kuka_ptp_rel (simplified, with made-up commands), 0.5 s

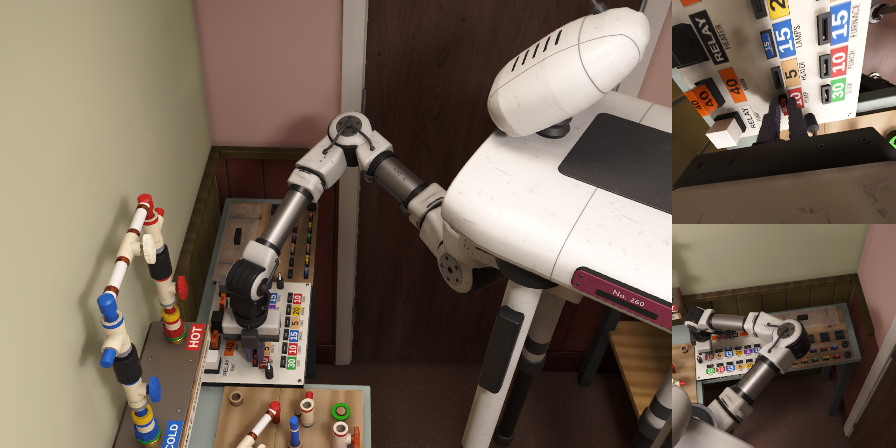R joints 24 101 -109 121 -90 68 152, 585 224 31, 0 0 -100, -84 -55 0, 12. Torso joints 618. Base. Camera -33 845 1156, 42 -62 -66, -82 -57 1

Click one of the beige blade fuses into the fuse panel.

PTP_REL {A1 5.06, A2 2.72, A3 3.17, A4 1.49, A5 3.53, A6 1.27, A7 -4.29}
GRIP(18.2)
